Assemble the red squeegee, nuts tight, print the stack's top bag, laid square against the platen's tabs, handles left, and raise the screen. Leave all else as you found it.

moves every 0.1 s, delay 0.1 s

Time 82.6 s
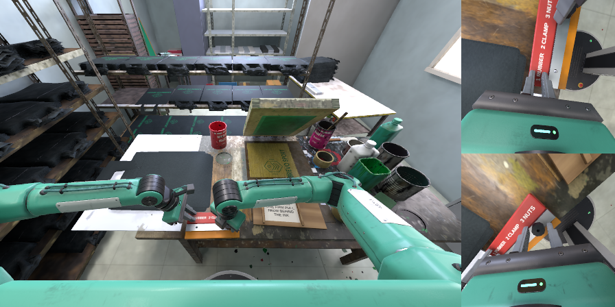C545 R499647301501600501590500457038e589605316 L465649309542591501502500400014e356578283 E500545

R500499500499444500500
R501500500499444500500e501476511
R501500500499444500500
R501500499500444500500
R500499499500444500500
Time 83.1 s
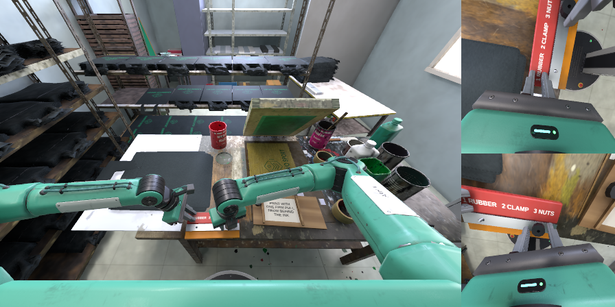C545 R499647301500600501579499561038e589593321 L465649309542591501502500400014e356578283 E500545

R500499500500444500500
R500500500499444500500e498478508
R501500500499444500500
R501499500500444500500
R500499500500444500500
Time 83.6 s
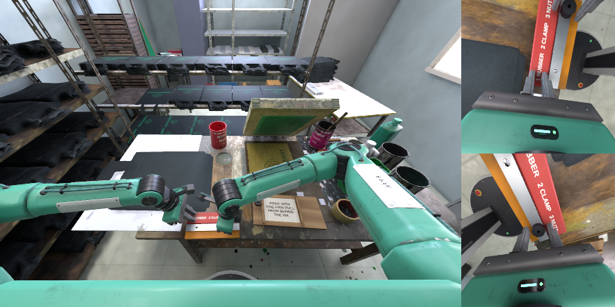C545 R499647301500600500500500600038e588583325 L465649309542591501502500400014e356578283 E500545

R500500500500445500500
R501500500500445500500e497478506
R501500499499444500500
R500499499500444500500
R500499499500444500500
